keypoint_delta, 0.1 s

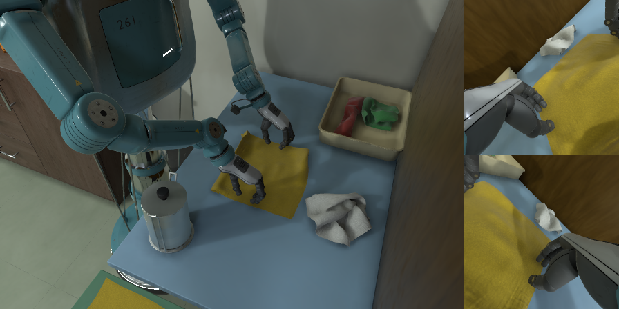R 39 761 627, 1 100 -1, 91 -2 -41, 30, tips 15 24 124, 21 69 125, 4 69 125. L 135 761 837, 1 100 -1, -91 2 41, 29, tips 15 -25 124, 21 -69 125, 4 -69 125. Base. Camera 1582, 0 70 72, 100 0 0

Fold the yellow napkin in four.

R500504501500500499500500499t500500500i500500500m500500500 L500504500496500502504500498t500500500i500500500m500501500 B500500500
